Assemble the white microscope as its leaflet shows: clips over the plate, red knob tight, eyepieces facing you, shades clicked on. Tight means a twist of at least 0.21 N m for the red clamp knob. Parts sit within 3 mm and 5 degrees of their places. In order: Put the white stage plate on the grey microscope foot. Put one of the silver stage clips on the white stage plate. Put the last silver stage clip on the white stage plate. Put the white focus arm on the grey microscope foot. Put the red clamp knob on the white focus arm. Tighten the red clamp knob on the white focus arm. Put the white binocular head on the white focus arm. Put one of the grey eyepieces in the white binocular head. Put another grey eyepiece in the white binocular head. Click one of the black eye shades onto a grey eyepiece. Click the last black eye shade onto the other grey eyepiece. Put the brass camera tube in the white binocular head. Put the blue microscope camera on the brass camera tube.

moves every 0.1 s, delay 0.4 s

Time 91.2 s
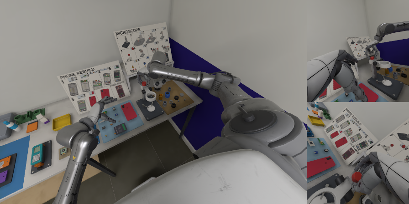C550 R485632403502600501413501549037t514525634i526578636m507577636r489543571e583586346 L448627340548573549510551414103t509510633i525388635m507387635r489387631e420640214 E471550

R499497495499442501500t501504500i500496500
R500496496499442500500t501504500i500501500
R500496498499454499500t501505500
R499498498499486499500t500499500i500499500
R500499499500519498500t500506498i500495499m500497499
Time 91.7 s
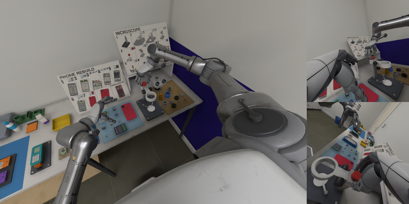C550 R486632403499600501411499454033t515527634i526574636m507579636r489543571e571575353 L448627340547573549510550414103t509510633i525388635m507387635r489387631e421640213 E471550

R502500498500542498500t501516495i499490498m499492498r500500497
R503499498501554499500t503527491i498487496m499487496e561509489
R502499497501559500500t503529490i498486496m499488496r500500497
R500498496501559501500t502528490i498483495m500491497r500500497
R498499495500557502500t502527490i498482495m500491497r500500497e537520481
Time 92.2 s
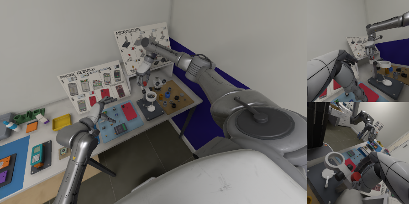C550 R486632403499600500428499431029t515529634i525571635m507577635r489543571e555573356 L449627340548573549510550414103t509510633i525388635m507387635r489387631e422640213 E471550

R497498496501556502500t502527490r500500497e521532480
R497498496501557502500t502527490r500501497e505538482
R497498496502558501500t502526490m500492497r500501497e490539485
R496498497502558501500t502525491i498484495m500493497r500501497e475538490
R496498498502558500500t501517495i498489497m500495498r500500499
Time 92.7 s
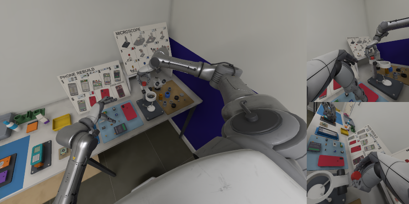C550 R486632403501600500403501524022t516533634i526571635m506570634r489544566e582578350 L448627340548573549510550414103t509510633i525388635m507387635r489387631e421640214 E471550

R496498499501559500500t500504499i499498499m500499499r500500501
R496498499501555500500t500499500i500501500m500501500
R497498499501545499500
R498498499501525499500i500501500m500501500
R499498499501490499500t500501500i500501500m500501500e509494502
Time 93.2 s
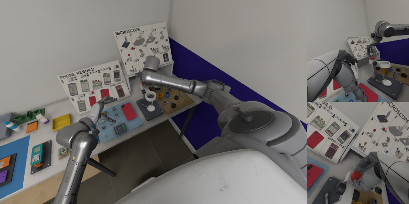C550 R486632403500600501470500595022t516532634i526571635m507571634r489545562e576596343 L448627340547573549510550414103t509510633i525388635m507387635r489387631e420640214 E471550

R501498499501459499500t500498500i500504500m500503500
R503498498501444500500t499495499i500504500m500505500r500499503
R503498498501442501500t499494500m500506501r500499506e549472504
R501498499500442502500t499496500m500504501r500499506
R500497499499442502500t500499500m500500501r500500504
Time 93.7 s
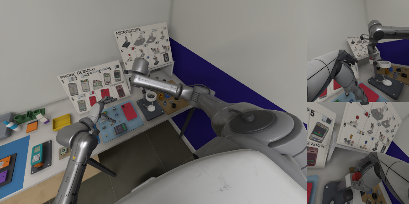C550 R485632403501600500504500600028t515529634i526573635m507573634r489545563e562602342 L449627340548573549511550414103t509510633i525388635m507387635r489387631e422640214 E471550

R500497499499443502500t500501500r500500502
R501497500500444501500m500498500r500500502
R502497500500445501500
R501496500499445502500i500498500m500499500
R499497498498444501500t501504500i500495500m501499500
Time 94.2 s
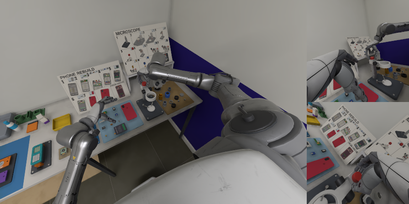C550 R485632403501600501416501554038t514524634i526577635m507579635r489543570e583587346 L448627340548573549510550414103t509510633i525388635m507387635r489387631e420640214 E471550

R499497496499442500500m502499499
R500497493499441500500i499500500
R501495495499447500500t500503501i500501500
R500497497499476499500t500503500
R499499498500510498500t500501500
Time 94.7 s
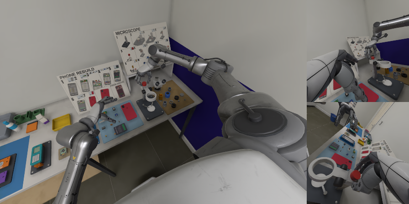C551 R486632404499600501408499460035t515527634i526576636m504580636r489543571e573575353 L448627340547573549510550414103t509510633i525388635m507387635r489387631e421640213 E471550

R502501499500537498500t501508498i500495499m500497499r500500499
R502500498500551499500t502518495i499490498m500492498r500500497
R502499498500557500500t503528490i498486496m499487496e560508486
R500498496501559500500t503528489i498487496m499488496r500500497
R498499496501557501500t503528489i498484495m500490497r500500497e542513482
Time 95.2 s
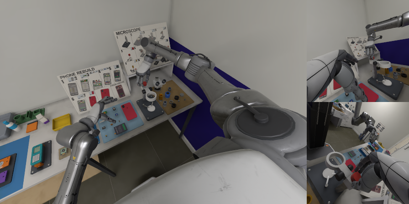C550 R486632403498600500436499423033t515528635i526575636m507580635r489543571e554573357 L449627340548573549511550414103t509510633i525388635m507387635r489387631e422640214 E471550

R497498496501556502500t502526490i498483495r500500497e526528480
R497498497501556502500t502527490m500492498r500500497e510536481
R496498497501558501500t502527489r500501497
R496498497502558501500t502527489r500501497
R496498499502559501500t502522493i498487497m500494498r500500498
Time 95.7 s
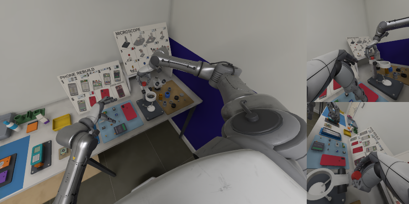C550 R486632403501600501402501518022t516533633i526572635m506572633r489543567e581577350 L448627340548573549510550414103t509510633i525388635m507387635r489387631e420640214 E471550

R496498500502559500500t500509498i499495499m500497499r500499500
R496498500501558499500t500499500i500501500m500501500r500499502
R497498500501548499500
R498498500502536499500i500502500m500501500
R500497499502521499500t500501500i500502500m500501500e476502502
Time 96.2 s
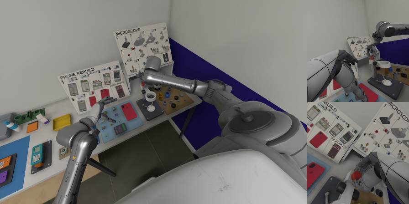C550 R486633403500600500464500593023t516533634i526572635m507572633r489544563e577595343 L448627340547573549510550414103t509510633i525388635m507387635r489387631e420640214 E471550

R501497499501509499500t500499500i500503500m500503500
Rt500498500m500504500
R500498499t500498499m500502500
R500499499501498500500
R500499499500480500500t500498500m500499500r500500501
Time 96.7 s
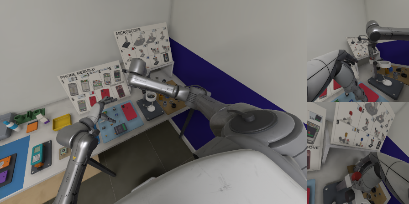C550 R485632403501600500526499596027t515530634i526573635m507574634r489543565e558604342 L449627340548573549510550414103t509510633i525388635m507387635r489387631e421640214 E471550

R500499498500458500500t499497501i500501500m500499501r500500504
R502499498500445500500m500500501r500500505e554480502
R503499498500442501500r500500505
R502498498499441502500t500499500
R501498498499442502500
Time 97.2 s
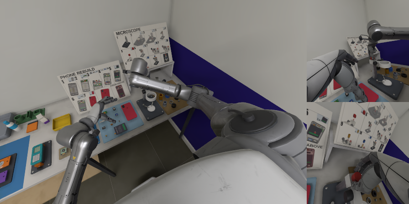C550 R485632403501600501510499599032t515527633i526576635m507576634r489543565e560603342 L449627340548573549511550414103t509510633i525388635m507387635r489387631e421640214 E471550

R501497499500443502500
R501497500499444502500m500501501
R502498500499445502500i499499500
R501497500499445502500t500501500
R499497498499444501500t501504500i500497500
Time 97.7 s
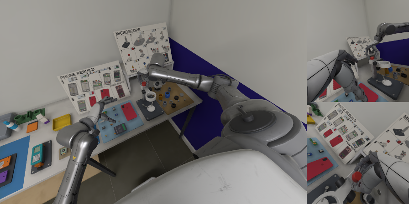C550 R485633403502600501426501568036t514525634i526577635m507576635r489543571e582589345 L448627340547573549510551414103t509510633i525388635m507387635r489387631e420640214 E471550

R499497496499442501500t501505500i500493500m501498499
R499497494498441500500i500495500
R500496496499442499500t501504500i500501500
R500496497499466499500t500501500
R499498498499500499500t500505499i500496499m500497499
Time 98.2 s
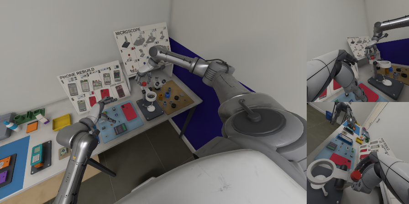C551 R486633403499600501406499466035t515527634i526576635m504580636r489543571e574576352 L448628340547573549510550414103t509510633i525388635m507387635r489387631e421640213 E471550

R502500498500530498500t501516496i499490498m500492498r500501497
R502499498500547499500t503527491i498485496m500487496r500500497
R502499497500555500500t503531488i498486496m500487495r500500497e562510487
R501499496500558500500t503530488i498483495m500489496r500500497
R499498495500550501500t503529489r500500497
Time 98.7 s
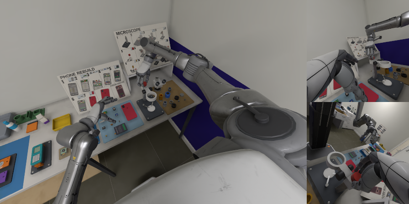C550 R486632403498600499439498421031t515528634i526574635m506578635r489543571e552572357 L449628340548573549511550414103t509510633i525388635m507387635r489387631e422640214 E471550

R498498495501538502500t502528489i497482494r500500497
R498498496501523502500t503529489r500501497
R498498496t503529489r500501497
Rt503529489r500501497
Rt502529489i498483495m500491497
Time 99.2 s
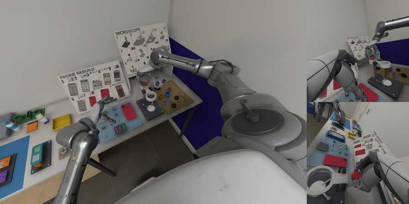C550 R486632403500600500400500504022t516532634i526571635m507571633r489544566e579576351 L448627340548573549510550414103t509510633i525388635m507387635r489387631e421640214 E471550

Rt502529489r500501498
R498498496500507500500t502529488
R498498496500516500500t502529489m499490496r499502499
R498498496500522500500t502529489i498483494
R498498496500524500500t502529489
